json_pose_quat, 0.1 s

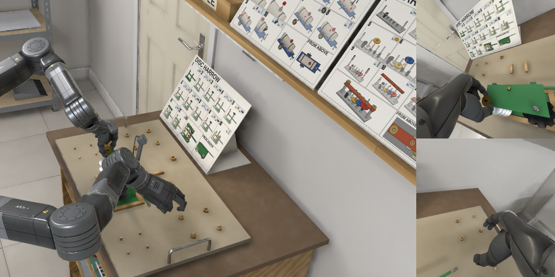R 563 -244 151, 29 30 -91, 71 -71 -1, 69, tips 15 5 124, 24 89 125, 6 89 125, -10 41 66, -21 39 60. L 484 49 154, 0 0 -100, -82 -57 0, 11, tips 16 -29 124, 15 -67 125, 6 -43 73, -10 -40 65, -21 -39 59. Base. Camera 64 -1255 1157, 43 70 -56, 88 -46 9
{"right": {"position": [0.563, -0.244, 0.151], "rotation": [0.083, -0.903, -0.373, -0.195], "gripper": 0.069, "thumb": [0.015, 0.005, 0.124], "index": [0.024, 0.089, 0.125], "middle": [0.006, 0.089, 0.125], "ring": [-0.010, 0.041, 0.066], "little": [-0.021, 0.039, 0.060]}, "left": {"position": [0.484, 0.049, 0.154], "rotation": [0.001, -0.887, 0.463, 0.001], "gripper": 0.011, "thumb": [0.016, -0.029, 0.124], "index": [0.015, -0.067, 0.125], "middle": [0.006, -0.043, 0.073], "ring": [-0.010, -0.040, 0.065], "little": [-0.021, -0.039, 0.059]}, "base": [0.000, 0.000, 0.000]}

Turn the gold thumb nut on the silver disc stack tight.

{"right": {"position": [0.562, -0.243, 0.152], "gripper": 0.070, "thumb": [0.015, 0.004, 0.124], "middle": [0.006, 0.088, 0.125], "little": [-0.021, 0.039, 0.059]}, "left": {"position": [0.482, 0.050, 0.154], "rotation": [0.002, -0.754, 0.657, 0.001], "gripper": 0.000, "thumb": [0.016, -0.037, 0.122], "index": [0.016, -0.057, 0.122], "middle": [0.006, -0.043, 0.071], "ring": [-0.010, -0.040, 0.063], "little": [-0.020, -0.039, 0.056]}}
